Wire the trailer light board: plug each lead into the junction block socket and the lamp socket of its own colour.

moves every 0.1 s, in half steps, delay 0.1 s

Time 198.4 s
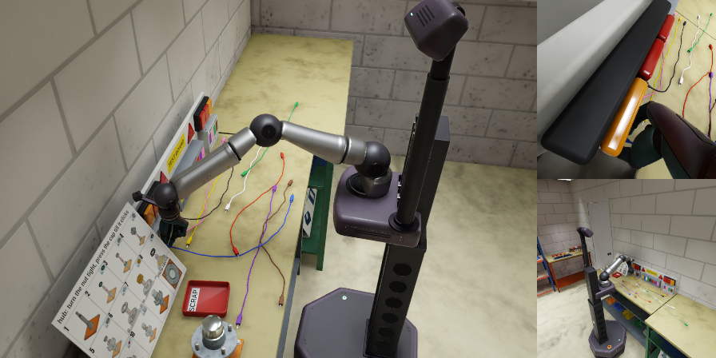C538 R414782530480591463519541589024t515527625i523566625m506566626r490540565l479539559e496688557

R538456505507468500500r500500501
R551452511514442500500t500501500
R559456518522420500500
R560462520526410502500
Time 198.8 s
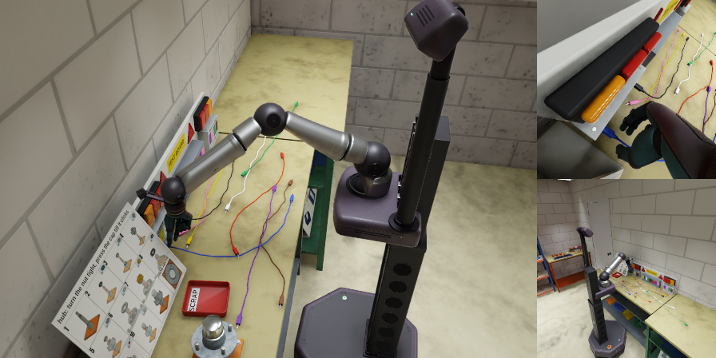C538 R420775531487592464501536593022t515528624i523565625m506566626r490540566l479539560e499680560

R555472527526406506500e547422526
R548480535526404509500e548428530
R539490546522404511500e545438534
R528502551522404514500e540452540
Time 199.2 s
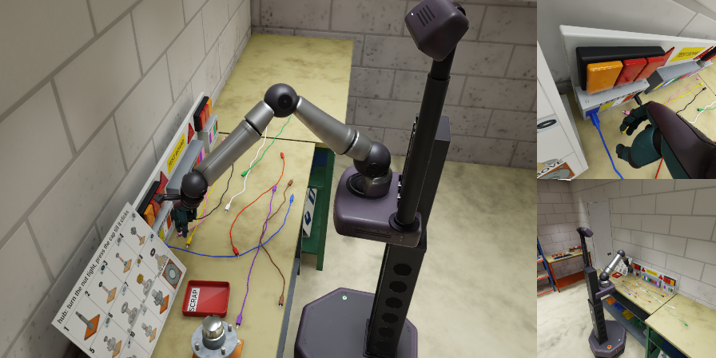C538 R430771536501597477446520581022t515529624i523565625m506566626r490540566l479539560e509665566

R516518552520406518500
R509532548516408520500
R505544543514416520500
R504546534509428516500
